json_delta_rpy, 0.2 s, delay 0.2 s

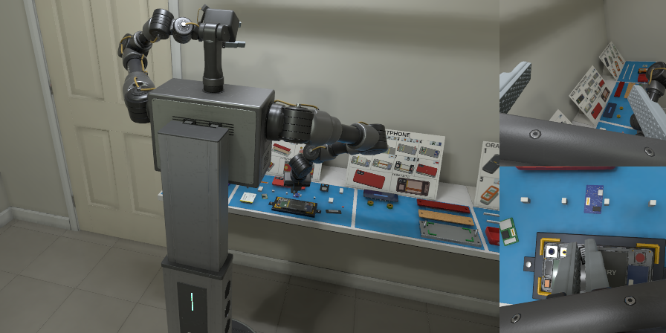R 465 -219 76, 49 15 -86, 28 -96 -1, 7. L 406 27 735, 46 -88 -7, -82 -39 -42, 110. Base. Camera -1124 -441 1033, 85 23 -47, 28 -96 3

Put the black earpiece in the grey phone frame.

{"right": {"position": {"x": -7.6, "y": 19.6, "z": -15.3}, "rotation": {"roll": 0.2, "pitch": -0.6, "yaw": -5.1}, "grip": 0.04}}
